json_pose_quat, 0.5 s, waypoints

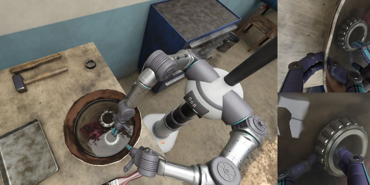R 452 -96 25, 40 22 -89, 85 27 45, 14, tips 0 -16 94, 8 9 97, -8 9 97. L 442 5 80, 9 -39 -91, 19 -89 40, 0, tips 0 5 95, 8 -3 96, -8 -4 96. Camera 505 15 710, -35 -31 -88, -84 53 14
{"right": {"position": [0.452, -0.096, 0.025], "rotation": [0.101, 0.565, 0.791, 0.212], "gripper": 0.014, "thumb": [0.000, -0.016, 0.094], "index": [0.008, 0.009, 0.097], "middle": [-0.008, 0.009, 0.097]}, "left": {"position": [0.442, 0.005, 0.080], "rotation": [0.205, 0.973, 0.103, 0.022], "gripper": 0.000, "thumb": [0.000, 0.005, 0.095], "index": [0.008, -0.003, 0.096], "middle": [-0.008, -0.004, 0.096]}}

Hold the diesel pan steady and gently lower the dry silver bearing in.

{"right": {"position": [0.453, -0.096, 0.024], "rotation": [0.102, 0.564, 0.789, 0.220], "gripper": 0.023, "thumb": [0.000, -0.020, 0.096], "index": [0.008, 0.020, 0.097], "middle": [-0.008, 0.020, 0.097]}, "left": {"position": [0.442, 0.004, 0.081], "rotation": [0.203, 0.974, 0.101, 0.022], "thumb": [0.000, -0.019, 0.077], "index": [0.008, 0.015, 0.083], "middle": [-0.008, 0.017, 0.082]}}
